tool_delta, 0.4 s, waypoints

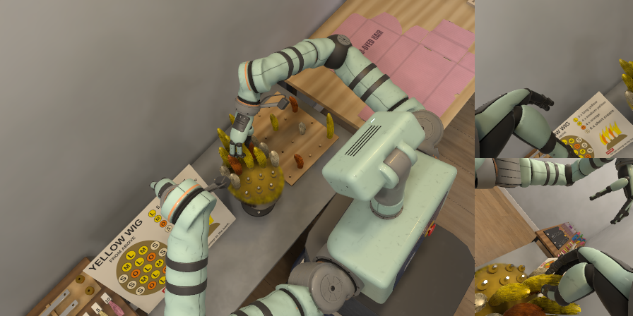R -91 901 432, -1 100 -9, -55 -8 -83, 13, tips 13 29 103, 20 54 105, 6 55 105. L -218 762 251, 0 100 0, 79 0 -61, 81, tips 13 10 103, 18 -89 104, 3 -90 105. Base. Camera 1302, -11 91 41, 99 12 0

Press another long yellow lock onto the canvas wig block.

R500499514500500500487t501519492i499491497m499489495 L500500500 B500500500
